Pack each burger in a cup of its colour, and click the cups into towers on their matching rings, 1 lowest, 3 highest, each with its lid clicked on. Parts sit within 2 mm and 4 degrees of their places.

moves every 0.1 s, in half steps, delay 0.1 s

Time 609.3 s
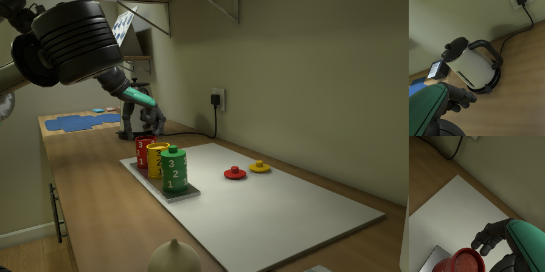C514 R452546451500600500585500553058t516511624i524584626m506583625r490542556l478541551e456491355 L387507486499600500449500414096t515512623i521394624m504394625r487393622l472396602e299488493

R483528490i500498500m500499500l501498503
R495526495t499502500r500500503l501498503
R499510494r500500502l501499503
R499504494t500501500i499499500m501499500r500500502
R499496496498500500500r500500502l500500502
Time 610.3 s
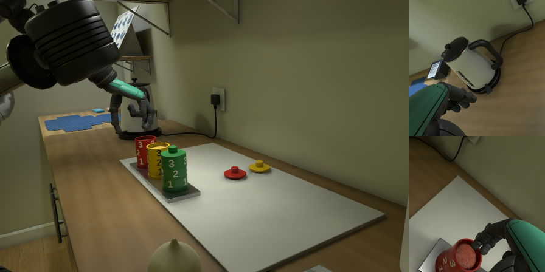C514 R447540448500600500585500553059t515509624i523583626m507584625r490540566l478539559e455491354 L386507487499600500449500414096t515512623i521394624m504394625r487393622l472396602e299488493

hold
R500500500
hold
R512500498t500505500i500495500m500495500
R534502498t500511500i500489500m500489500
R560506496t500501500i501500500m500499500
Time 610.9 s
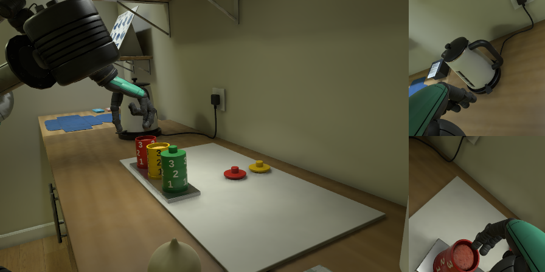C514 R448539448500600500585500553054t515512624i523581626m507581625r490540566l478539560e455491353 L386507486499600500449500414096t515512623i521394624m504394625r487393622l472396602e299488493

R582508493t500507499i500498499m499497499r500500499l501500499
R598510493t500501500i500496500m500498500r500501500l501500500
R608512494t500504500i500495500m500496500
R612514494t500503500i500495500m500496500r500500501
R614514491t501507499r500500499
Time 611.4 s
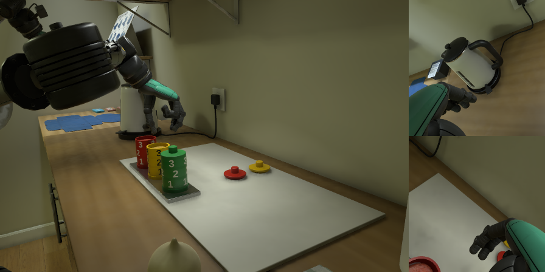C514 R472542446500600500585501553041t515519624i524574625m506574625r490541566l479539559e456499348 L387507486499600500449500414096t515512623i521394624m504394625r487393622l472396602e299488493

R614516491t500501500m500499500r500499500
R614516493t500504500i500497500m500498500r500500499
R614518493t501511498i499494499m500494499r500500498l500500498
R614520493t500499500i500501500m500500501r500500501l500499500
R612522494500500498500m500502501r500500501l500500501e506492528
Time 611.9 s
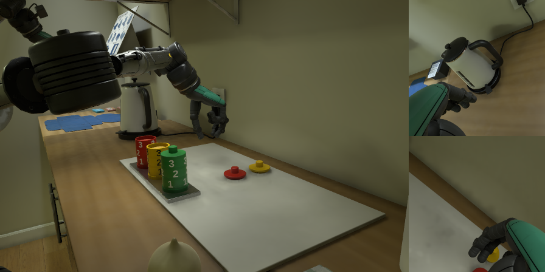C514 R501546444499600500585501553026t516528623i523568625m506569624r490540565l479539559e456501348 L386507486499600500449500414096t515512623i521394624m504394625r487393622l472396602e299488493

R612526494l500500501e509494541
R604530497
R594534496
R574538498
R548540500
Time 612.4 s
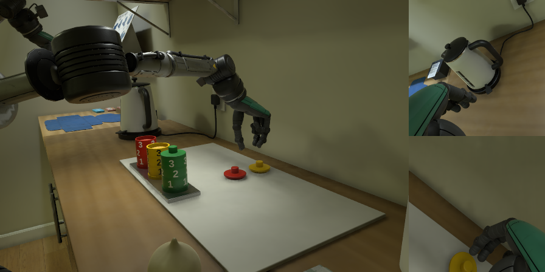C514 R528554442500600499585501553036t515522624i524572625m506572625r490540566l479539560e458499358 L387507486499600500449500414096t515512623i521394624m504394625r487393622l472396602e299488493

R524530501
R508514501
hold
hold
hold
hold
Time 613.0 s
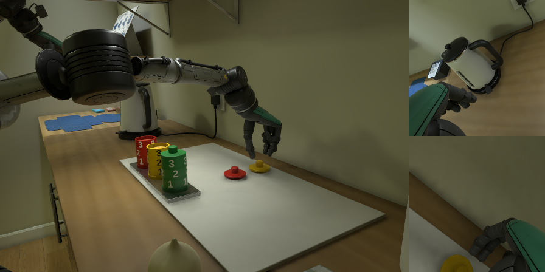C514 R532559442500600500585500553036t515522624i524572625m506572625r490540566l479539560e459500362 L386507486499600500449500414096t515512623i521394624m504394625r487393622l472396602e299488493

R498514502t500502500i500498500m500497500
R498528502t500505500i500496500m500495500
R498534502i500496500m500495500
R500528502t500504500i500496500m500494500
R500518500t500503500i500496500m500494500
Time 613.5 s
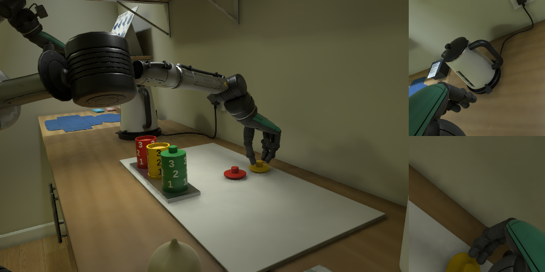C514 R532565442500600500585500552027t515526624i524568625m506567626r490540566l479539560e459501363 L387507486499600500449500414096t515512623i521394624m504394625r487393622l472396602e299488493

Rt500503500i500496500m500494500
R498500500t500503500i500496500m500494500
Rt500504500i500496500m500494500
Ri500495500m500494499
Rt500499500i500495500m500499499
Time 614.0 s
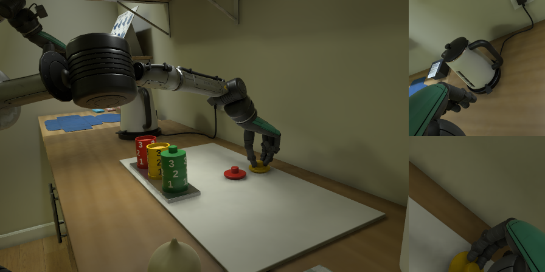C514 R532566442500600500585500552016t515530624i524562625m506559626r490540566l479539560e460502364 L386507486499600500449500414096t515512623i521394624m504394625r487393622l472396602e299488493

Ri500495500
R500498500i500495500
R498480498t500509498i499497499m500495499r500500499l500500499
R498458498t501517496i499495497m499492497r500500497l500500497
R490432499t501514497i499497498m500494498
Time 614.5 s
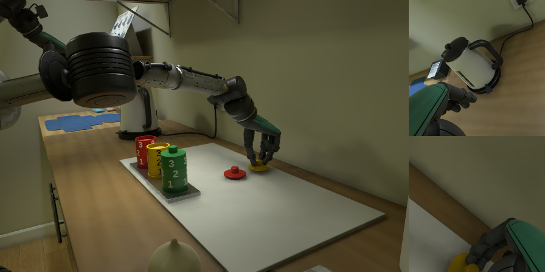C514 R532564442500600500585500552013t515529624i524558626m506558625r490540565l479539559e459502363 L387507487499600500449500414096t515512623i521394624m504394625r487393622l472396602e299488493

R477418497t501514496i499494498m500493497r500500497l501500497
R457416492i499493498r500500497
R436424488t501515495i498492497m499492496r500500497l501501498
R418440486t501517495i498491497m499491496r500500497l500500498
R407454484t501519493i498491496m499490495r500500497l500500498
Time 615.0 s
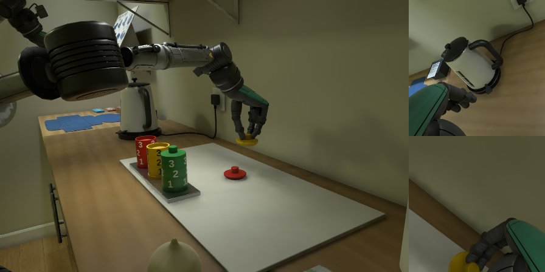C514 R522545441501600500585499553012t516531624i523558625m506558625r491540561l479540555e458498356 L386507486499600500449499414096t515512623i521394624m504394625r487393622l472396602e299488493

R399468483t501520493m499490495l500500498
R397478483r500501498l500501498
R395486483
R393492484
R393496482m500490495r499501499l500501499
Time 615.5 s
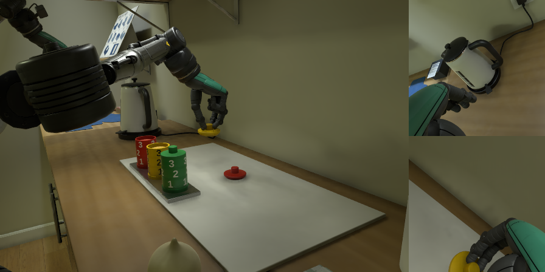C514 R496538437501600500585499553011t516532624i523558625m505557625r491541557l479541552e455505343 L387507486499600500449499414096t515512623i521394624m504394625r487393622l472396602e299488493

R395498481
R401500483
R409500486r500502499
R428500489
R446500491
